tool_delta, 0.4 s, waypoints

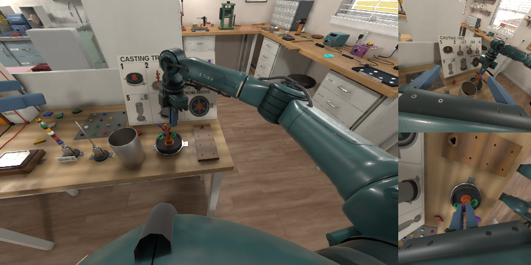R -96 348 415, -12 99 -8, 60 1 -80, 8. L -360 149 273, 49 29 82, 86 -2 -51, 110. Base. Camera 462, 0 70 72, 100 0 0

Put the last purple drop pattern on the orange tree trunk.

R497500506500500500493 L500500500
